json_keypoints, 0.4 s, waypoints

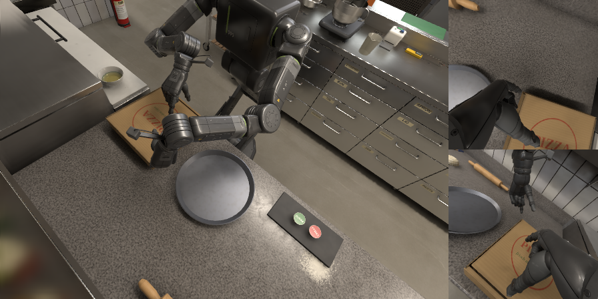R 429 53 126, 5 16 -99, 96 26 9, 72, tips 15 -12 123, 15 106 123, 6 43 74, -10 41 66, -22 39 60. L 618 152 130, -17 -76 -63, -55 -45 70, 71, tips 15 13 123, 15 -104 124, 6 -44 74, -10 -41 66, -21 -39 60. Base. Camera 756 532 765, -43 -30 -85, -71 69 12
{"right": {"points": [423.4, 33.4, 244.0, 385.2, 40.9, 121.6, 473.3, 65.0, 129.9], "thumb": [15.0, -11.9, 123.1], "index": [15.0, 106.0, 123.5], "middle": [6.2, 43.5, 74.0], "ring": [-10.0, 40.6, 65.8], "little": [-21.6, 38.8, 59.6]}, "left": {"points": [638.7, 243.3, 204.7, 592.8, 131.3, 161.7, 642.9, 172.8, 97.5], "thumb": [14.8, 12.6, 122.7], "index": [15.3, -104.0, 124.1], "middle": [6.1, -43.5, 74.3], "ring": [-9.7, -40.6, 66.3], "little": [-21.1, -38.9, 59.7]}, "base": [0.0, 0.0, 0.000]}

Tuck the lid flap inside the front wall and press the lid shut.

{"right": {"points": [386.7, 1.8, 308.6, 381.4, 18.4, 181.3, 463.9, 41.0, 213.8], "thumb": [14.6, -11.2, 123.5], "index": [15.4, 105.4, 123.5], "middle": [6.2, 43.5, 74.1], "little": [-21.4, 38.7, 59.7]}, "left": {"points": [614.0, 295.2, 255.7, 567.8, 183.1, 213.2, 618.2, 224.8, 148.2], "thumb": [14.7, 12.5, 122.7], "index": [15.1, -105.8, 123.6], "middle": [6.1, -43.5, 74.4], "ring": [-9.7, -40.6, 66.4], "little": [-20.9, -38.9, 59.7]}, "base": [0.1, 0.0, 0.000]}
